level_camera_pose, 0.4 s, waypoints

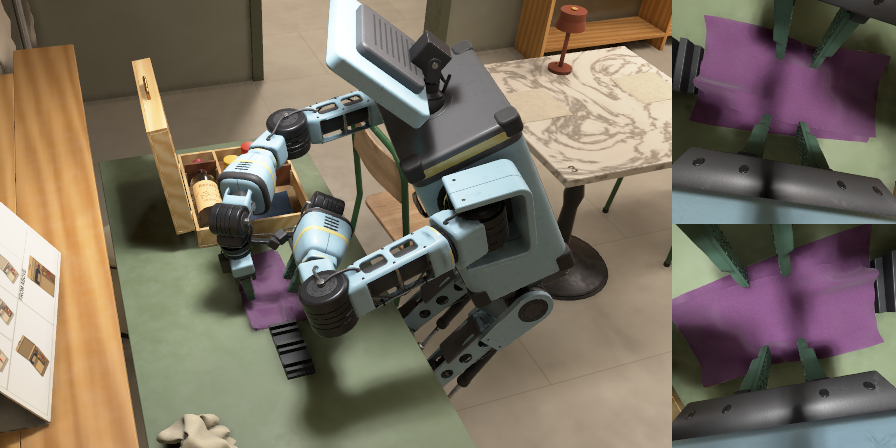R -160 1177 1233, 15 99 4, 27 0 -96, 37. L -65 1176 1261, -36 93 -11, -28 0 96, 37. Base. Camera 1192, 2 62 78, 100 -3 0
R460794558515599504527500404037 L484794565464593489472500596037 B500500500

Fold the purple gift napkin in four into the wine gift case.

R460795558515599504527500404027 L484795566464593490473500596027
